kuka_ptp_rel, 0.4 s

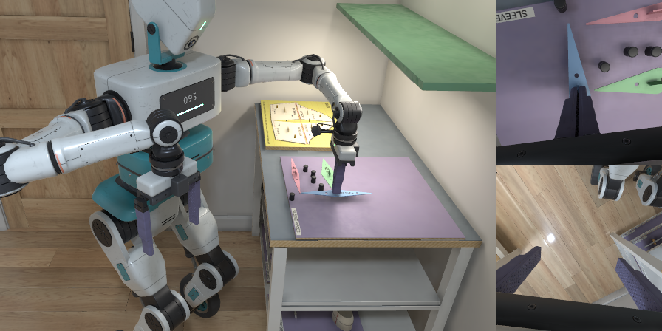R joints 107 66 -91 126 -75 98 -119, 349 -269 167, 0 0 -100, 0 100 0, 128. L joints 89 58 -94 100 -92 85 -98, 466 309 46, 0 0 -100, -64 77 0, 1. Torso joints 292. Base. Camera 941 -781 795, -52 69 -51, 79 62 3

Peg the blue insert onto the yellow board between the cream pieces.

L: PTP_REL {A1 1.76, A2 0.19, A3 1.28, A4 0.26, A5 1.39, A6 2.57, A7 -0.02}
L: GRIP(0.3)
